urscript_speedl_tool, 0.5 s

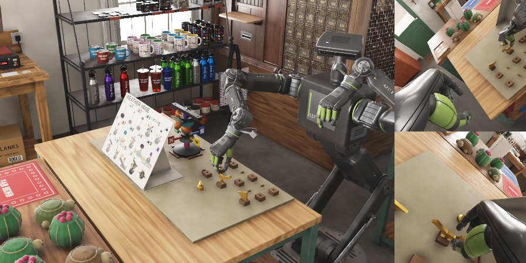R 98 915 1593, 0 100 1, -84 1 -54, 8, tips 15 30 124, 15 63 126, 7 43 75, -10 40 66, -21 39 59. L 458 653 1456, -1 100 1, 91 0 41, 21, tips 15 -22 124, 15 -72 126, 6 -43 74, -10 -40 66, -21 -39 59. Base. Camera 1008, 0 42 91, 100 0 0

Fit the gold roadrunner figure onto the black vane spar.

speedl(in_tool([0.008, 0.002, 0.038, 0.00, 0.00, -0.02]), a=5) # right
rq_move(253) # right
set_thumb([0.000, 0.011, 0.000]) # right
set_index([0.002, -0.012, 0.000]) # right
set_middle([0.000, 0.000, 0.000]) # right
set_ring([0.000, 0.000, 0.000]) # right
set_little([0.000, 0.000, 0.000]) # right
speedl(in_tool([0.000, 0.000, 0.000, 0.00, 0.00, 0.00]), a=5) # left
rq_move(200) # left
set_thumb([0.000, 0.000, 0.000]) # left
set_index([0.000, 0.000, 0.000]) # left
set_middle([0.000, 0.000, 0.000]) # left
set_ring([0.000, 0.000, 0.000]) # left
set_little([0.000, 0.000, 0.000]) # left
set_base([0.000, 0.000, 0.000])
